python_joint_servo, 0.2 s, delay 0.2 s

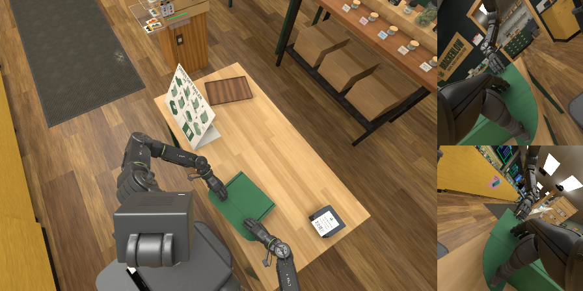R joints 13 51 -57 99 -72 40 91, 317 -118 72, 0 33 -94, 1 94 33, 81, tips 12 -11 103, 18 89 104, 3 90 106, -11 90 102, -23 88 86. L joints 27 54 -76 97 -60 35 84, 322 124 71, -2 -32 -95, 2 95 -32, 81, tips 12 11 103, 18 -89 104, 3 -90 105, -11 -90 102, -23 -85 87. Torso joints 911. Base. Camera 119 -78 1219, 31 31 -90, 72 -69 1
right.servo_j([0.229, 0.895, -1.004, 1.725, -1.264, 0.692, 1.593])
right.gripper.move(0.081)
right.move_thumb(0.012, -0.011, 0.103)
right.move_index(0.018, 0.089, 0.104)
right.move_middle(0.003, 0.090, 0.106)
right.move_ring(-0.011, 0.090, 0.102)
right.move_little(-0.023, 0.088, 0.086)
left.servo_j([0.479, 0.946, -1.320, 1.691, -1.042, 0.610, 1.469])
left.gripper.move(0.081)
left.move_thumb(0.012, 0.011, 0.103)
left.move_index(0.018, -0.089, 0.104)
left.move_middle(0.003, -0.090, 0.105)
left.move_ring(-0.011, -0.090, 0.102)
left.move_little(-0.023, -0.085, 0.087)
torso.move(0.911)
base.move(0.000, 0.000, 0.000)

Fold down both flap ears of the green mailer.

right.servo_j([0.097, 0.726, -0.831, 1.479, -0.926, 0.879, 1.099])
right.gripper.move(0.080)
right.move_thumb(0.013, -0.011, 0.103)
right.move_index(0.018, 0.088, 0.105)
right.move_ring(-0.011, 0.089, 0.103)
left.servo_j([0.273, 0.799, -1.094, 1.451, -0.707, 0.824, 0.986])
left.move_thumb(0.013, 0.011, 0.103)
left.move_little(-0.024, -0.088, 0.086)
